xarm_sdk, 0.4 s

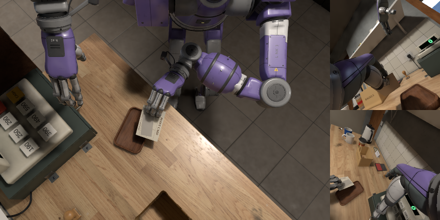R 433 -350 1224, 0 0 -100, 100 0 0, 96, tips 15 -12 123, 21 106 124, 4 106 125, -13 107 122. L 441 -189 1017, 73 -41 -55, -47 28 -83, 0, tips 15 -40 124, 21 -52 125, 4 -51 125, -13 -48 121. Camera 712 -140 1804, -33 -1 -94, -1 100 0
right.set_servo_cartesian([433.0, -350.2, 1224.3, 180.0, 0.0, 90.0])
right.set_gripper_position(850)
right.move_thumb(14.9, -12.0, 123.1)
right.move_index(21.1, 105.6, 124.2)
right.move_middle(3.9, 106.3, 125.3)
right.move_ring(-12.6, 106.7, 121.6)
left.set_servo_cartesian([441.1, -188.9, 1016.9, -123.4, 0.8, -119.7])
left.set_gripper_position(0)
left.move_thumb(15.4, -39.8, 123.6)
left.move_index(21.1, -51.8, 124.6)
left.move_middle(4.2, -50.6, 124.5)
left.move_ring(-12.6, -48.2, 121.3)

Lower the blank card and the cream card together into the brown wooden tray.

right.set_servo_cartesian([433.0, -350.0, 1224.5, 180.0, 0.0, 90.0])
left.set_servo_cartesian([453.0, -245.1, 1006.6, -126.4, 0.5, -124.1])
left.move_thumb(16.1, -51.2, 119.5)
left.move_index(20.5, -45.2, 121.8)
left.move_middle(4.7, -48.3, 122.8)
left.move_ring(-12.4, -47.1, 120.8)
